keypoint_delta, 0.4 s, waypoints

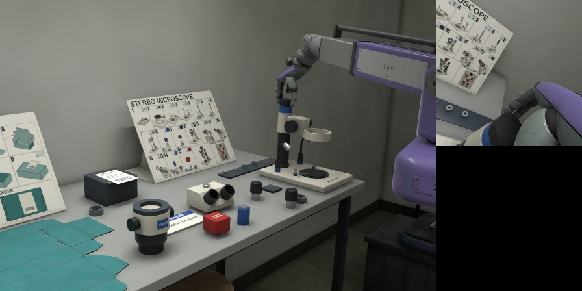R 248 265 1723, 1 100 -1, -51 1 86, 54, tips 15 13 122, 24 82 123, 7 82 123, -9 31 78, -18 32 69. Base. Camera 530, 1 24 97, 100 -3 0

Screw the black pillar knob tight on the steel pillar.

R502499501525501557471499447t500504500i500494501m500494500r500500499l500500501 B500500500
